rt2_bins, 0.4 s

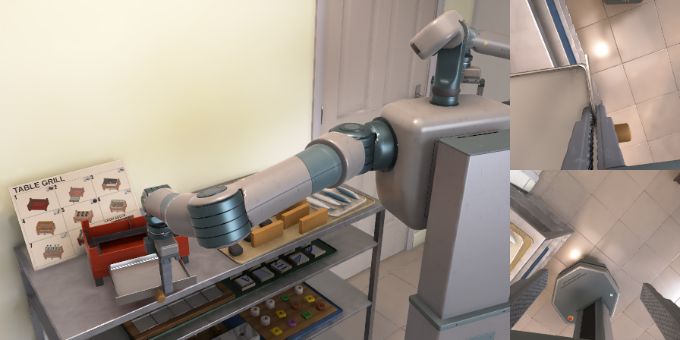R 394 -329 370, 0 0 -100, -64 -77 0, 128. L 191 694 70, 2 0 -100, -99 -11 -2, 6. Base. Camera -904 812 873, 87 -29 -40, -32 -95 -1

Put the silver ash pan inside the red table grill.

0 128 128 128 128 128 128 0 128 128 120 128 128 128 255 128 128 128
